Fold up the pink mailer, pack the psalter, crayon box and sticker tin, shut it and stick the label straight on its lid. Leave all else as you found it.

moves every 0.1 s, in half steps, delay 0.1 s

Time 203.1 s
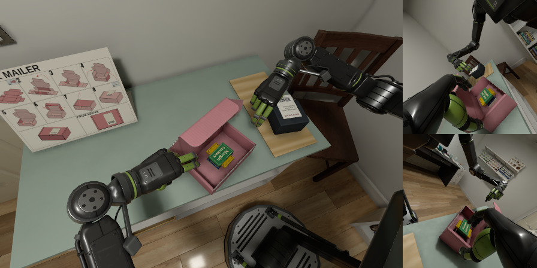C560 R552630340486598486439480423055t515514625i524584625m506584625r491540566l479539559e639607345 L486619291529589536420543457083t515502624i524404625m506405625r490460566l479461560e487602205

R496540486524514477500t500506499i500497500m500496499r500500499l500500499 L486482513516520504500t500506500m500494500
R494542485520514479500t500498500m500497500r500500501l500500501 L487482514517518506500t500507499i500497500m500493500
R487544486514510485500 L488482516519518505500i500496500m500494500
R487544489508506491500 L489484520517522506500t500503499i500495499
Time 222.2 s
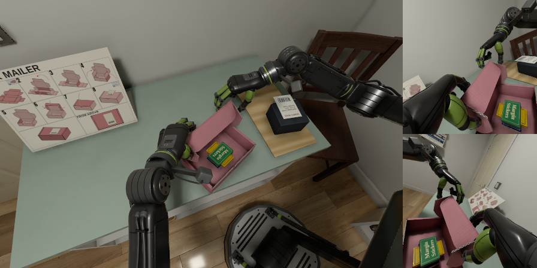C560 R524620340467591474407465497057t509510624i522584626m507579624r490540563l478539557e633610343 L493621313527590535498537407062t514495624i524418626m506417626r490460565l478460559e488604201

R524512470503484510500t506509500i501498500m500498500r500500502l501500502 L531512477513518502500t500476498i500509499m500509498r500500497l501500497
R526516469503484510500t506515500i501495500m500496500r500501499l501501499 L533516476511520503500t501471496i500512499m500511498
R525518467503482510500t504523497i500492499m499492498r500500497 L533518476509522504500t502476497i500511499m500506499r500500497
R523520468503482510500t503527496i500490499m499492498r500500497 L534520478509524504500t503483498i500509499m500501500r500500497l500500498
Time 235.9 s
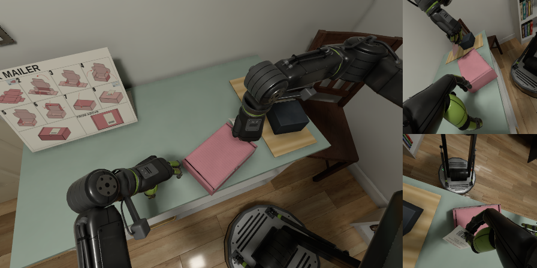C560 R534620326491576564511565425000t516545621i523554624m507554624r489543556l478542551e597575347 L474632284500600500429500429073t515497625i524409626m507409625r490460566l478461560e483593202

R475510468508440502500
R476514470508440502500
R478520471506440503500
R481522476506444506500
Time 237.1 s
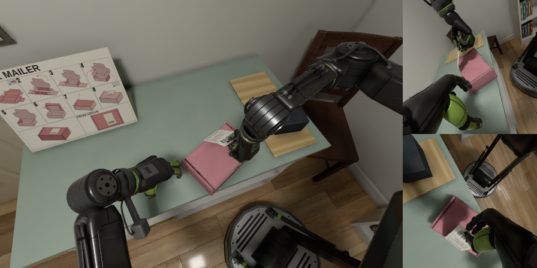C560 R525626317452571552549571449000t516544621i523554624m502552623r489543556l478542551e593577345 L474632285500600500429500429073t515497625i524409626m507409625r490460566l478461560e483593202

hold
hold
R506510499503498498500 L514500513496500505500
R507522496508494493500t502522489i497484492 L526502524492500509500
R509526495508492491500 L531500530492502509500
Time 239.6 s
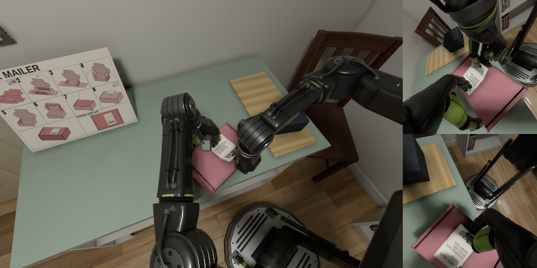C560 R531643313460580545564560452000t513544622i517554624m502552623r489543556l478542551e592585342 L503640320479596483416474453073t515497625i524409626m507409625r490460566l478461560e498590248

L514530515500506500500
L505534504
L501522497
L497516495
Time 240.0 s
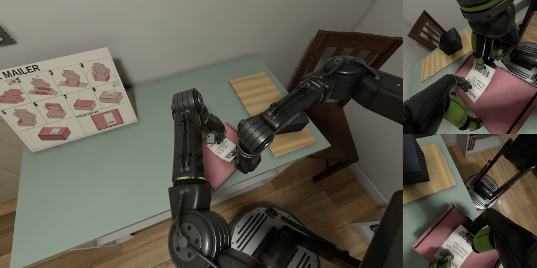C560 R531643313460580545564560452000t513544622i517554624m502553623r489543556l478542551e592585342 L506644324480597485413475457070t515497625i524411625m507413624r490460566l478461560e501591251

L494496494i500497500m499495501e495492499
L499476491e488484495
Rt501521489i503483492m503489494 L518472476m499496501
L533480462m500499500
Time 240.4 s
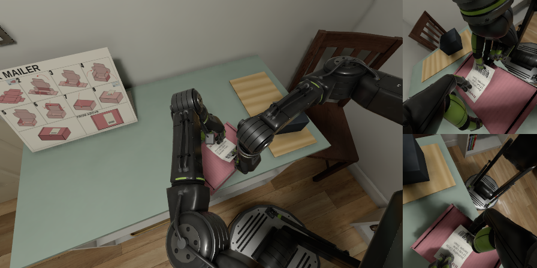C560 R531643313460580545565559452000t513544621i517554624m502553623r489543556l478542551e592585342 L506641323479596484413474457073t515497625i524409625m506408625r490460566l478461560e499590248

R501496497 L526504469i500501500m500501500
R500496500m500490494 L511522487
R499498503 L503532498
L503530501
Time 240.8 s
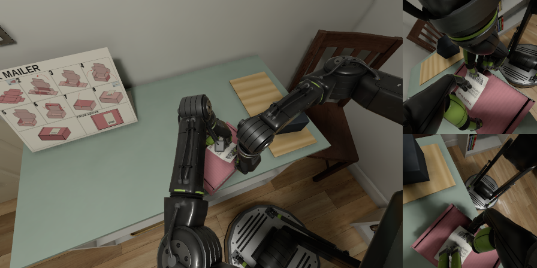C560 R531643313460580545564560452000t513544622i519553624m507553624r489543556l478542551e592585342 L510643318479596484414474457073t515497625i524410625m506409625r490460566l479461560e497593245

R500496500 L499528498
Rt500517492i501487494m499493496 Li499496500m500498501
R500494500t500506498i501496499m499497499 Li498495500m500496501
R498492501t500499500i499501500m500501500 Li498494500
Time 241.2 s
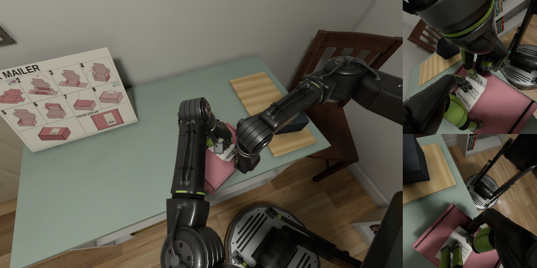C560 R530643314460580545564560452000t513543622i520554624m507553624r489543556l478542551e592585342 L511644318481597485413477457070t515497625i525413625m506412625r490460566l479461560e498594245

R498492501t499498500i499503500m500502500 Li498493500m500495501
R498492501t499500499i499500499m500500499
R498492501t500499500i499501500m500501500 Li497492500m500494502
R499494498t500497500i499503500m500502499 Li497491500
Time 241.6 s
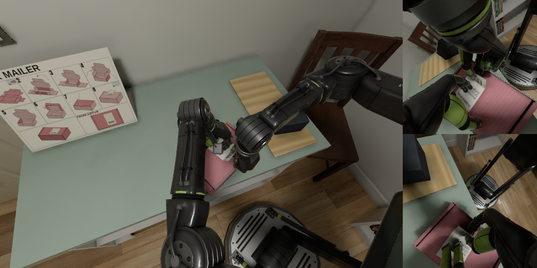C560 R530642314460580545564560452000t513542622i520557625m507556624r489543556l478542551e592584342 L511644318481597485413477457070t515497625i525413625m506412625r490460566l479461560e498594245

R510494490 Lm500493502
R520496479t500497500i499502499 Li497491499
R526496473 Li497490499m500493501
R531490473t500494501i499504499m501503499r500499502l500499501 Lm500492501
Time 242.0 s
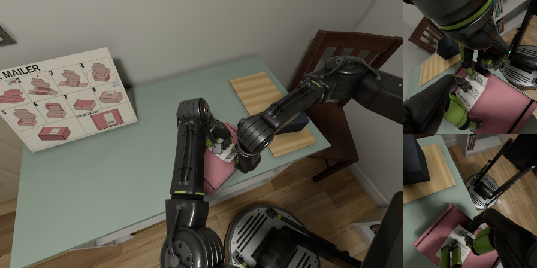C560 R531642312460579545564560452007t513539622i519561625m507560624r489543556l478542551e592585342 L511644318482597486412477457072t515497625i523410626m507411625r490460566l479461560e498594245

R539468484t501492502i500506500m500505501r500498504l501498503e515482514
R550448499t502489502i503506500m500507501r500499503l501498505 Li498496499m497494502
R563446512t502490502i503504500m499505501r500499506l500499503 Li499500500m497497503
R568458525t501492501i503503500m499502498l500500502 Li500503500m496499503
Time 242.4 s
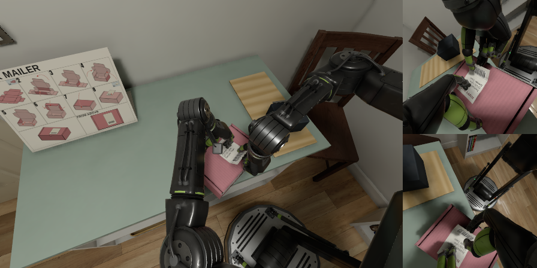C560 R539636312459579545564560452024t514530624i520567625m507571628r490541559l479540555e598581347 L512644319483598486412479458079t515497625i523400624m509405624r490460566l479461560e498594244

R567470535t500493500i502506500m499504499r500500504l500500502 Li501506501m496499503
R563480540t500495500i502504500r500500502 Li502506501m496499503
R560482539t500493500i501507500m500506500r500500502 Lm496499503
R559482537l501500502 Li501503500m496499503
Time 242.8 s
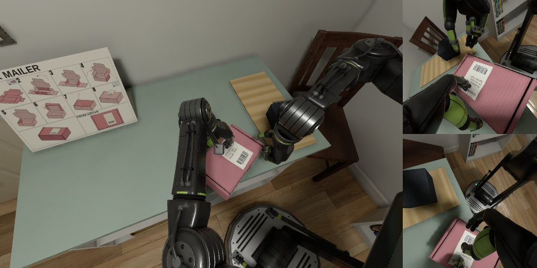C560 R554630319459579545564560452036t515522624i523572625m506573625r490541564l478539557e614578353 L512644319482597487412478457075t515497624i523407626m507407625r490460566l479461560e498594245

R559482537t500493500i500507500m500507500r500500502 Lm496499503
R555484535r500499501 Lm496500503
R534490522l500500501
R508496507500500500500
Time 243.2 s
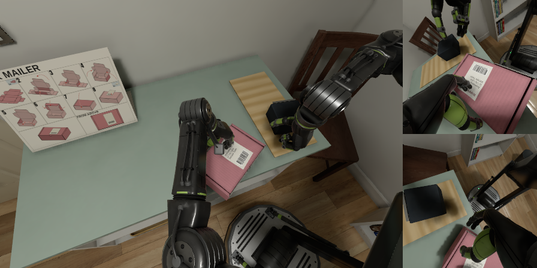C560 R567626326459580545564560452050t514515624i524579625m506580625r490540566l479539559e627575356 L512644319482597487412478457073t515497624i524410625m507408625r490460566l479461560e498594245

R497500499
hold
hold
Lm496500503
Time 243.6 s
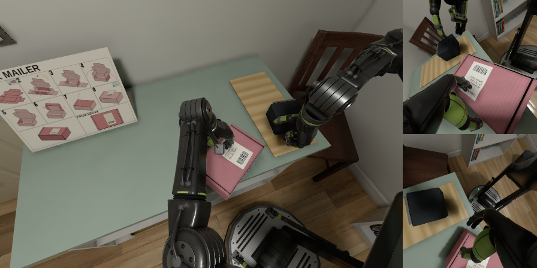C560 R567626326459579545564560452051t514514624i524580625m506580625r490540566l478539559e628575356 L512644319482597487412478458073t515497624i524410625m507408625r490460566l479461560e498594245

R496500500
R491502501
hold
hold
hold
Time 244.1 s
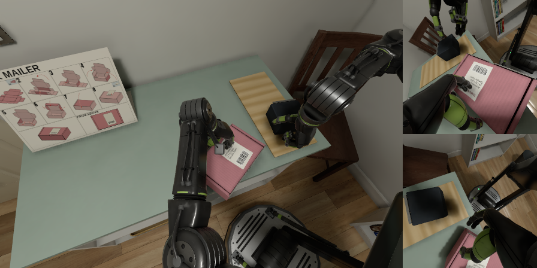C560 R567626327459579545564560452051t514514624i524580625m506580625r490540566l478539559e627576356 L512644319482597487412478458073t515497624i524410625m506408625r490460566l479461560e498594245

L495510496496498505500m496501504
L502496496499498503500
L506482494500486504500
L509468488500474507500m498499500
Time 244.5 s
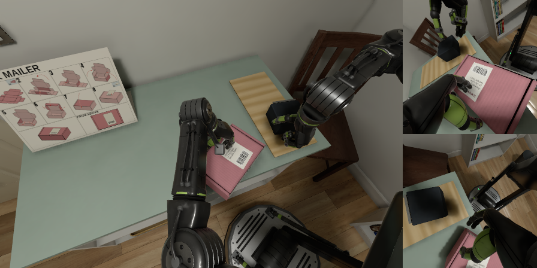C560 R566627327459580545564560452051t514514624i524580625m506580625r490540566l478539559e627576356 L513643319482598487413479456073t515497624i524410625m503410628r490460566l479461560e497595243

L522466478500470507500m502500498
L533476469501470506500m504500497
L538488466501470506500
L535494468500472504500
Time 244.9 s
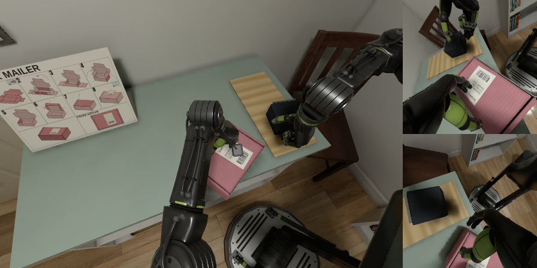C560 R566626327459580545564560452051t514514624i524580625m506580625r490540566l478539559e627576356 L518638314481597484425475438073t515497624i524410625m505410626r490460566l479461560e493595236

L520498479501482502500
hold
hold
L502498499
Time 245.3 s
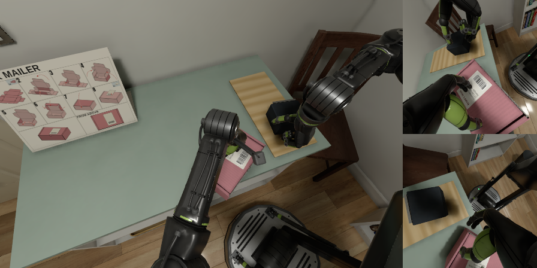C560 R566626327459580545564560452051t514514624i524580625m506580625r490540566l478539559e627576356 L522637311482597482433474430073t515497624i524410625m506410626r490460566l479461560e492597234

hold
hold
R502496496
R504496495 L498500497
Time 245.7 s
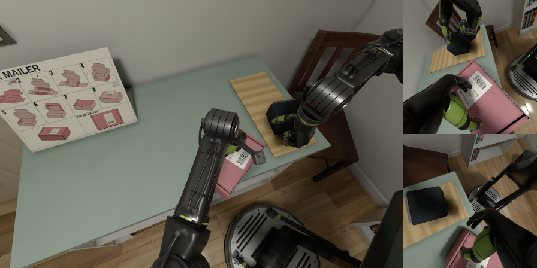C560 R566626327459580545564560452051t514514624i524580625m506580625r490540566l478539559e627576356 L522637311482597482433474431073t515497624i524410625m506409626r490460566l479461560e492597234

hold
hold
L504498495
L518502480500496500500e494500490
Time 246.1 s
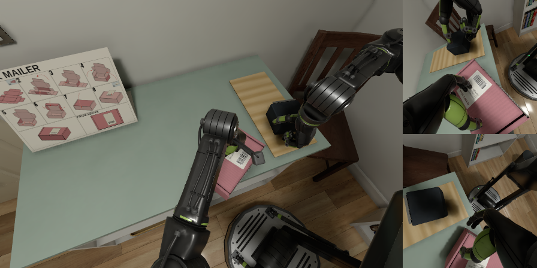C560 R567626327459580545564560452051t514514624i524580625m506580625r490540566l478539559e627575356 L522638310482597482433474431073t515497624i524410625m506409626r490460566l479461560e492597234

L533506465500494500500
L535516461500494500500
L529526467500494500500
L514526480500496500500
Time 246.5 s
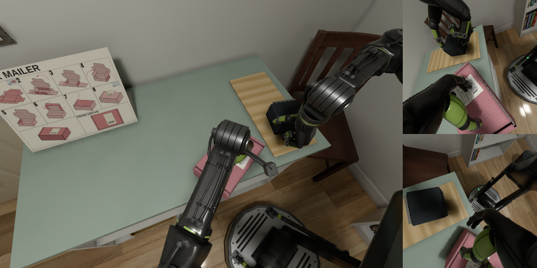C560 R567626326459580545564560452051t514514624i524580625m506580625r490540566l478539559e627576356 L529641303482597481436474428073t515497624i524410625m506409626r490460566l479461560e491600229

L502520492
L495510496500504500500
L493502495500510500500
L492500493500510500500
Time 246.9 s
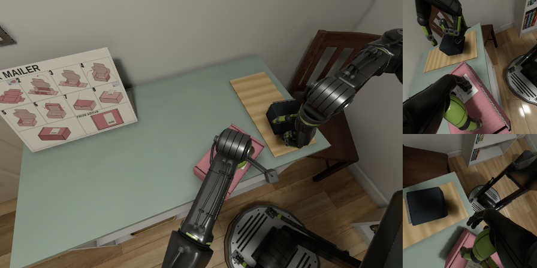C560 R567626327459580545564560452051t514514624i524580625m506580625r490540566l478539559e627576356 L528644302482597482434474429073t515497624i524410625m506409625r490460566l479461560e491601227

L493500492498510501500
hold
L498500497500502500500
R501498497
